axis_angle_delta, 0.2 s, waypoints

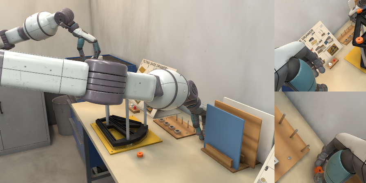R 1014 -205 29, 5 -21 -98, 97 26 0, 16, tips 22 40 153, 34 76 154, 9 76 154. L 643 356 328, 0 1 -100, -96 28 1, 29, tips 21 -34 153, 34 -83 155, 9 -83 154. Base. Camera 330 -981 547, 40 87 -30, 91 -42 -1

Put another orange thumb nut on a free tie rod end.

right position: -0.3 0.2 2.7; gripper: 0.1; thumb: 0.1 0.8 -0.2; index: -0.1 -0.5 -0.1; middle: 0.0 -0.4 -0.1
left position: 0.0 0.0 0.0; thumb: 0.0 0.0 0.0; index: 0.0 -0.1 0.0; middle: 0.0 -0.1 0.0
base: 0.0 0.0 0.0
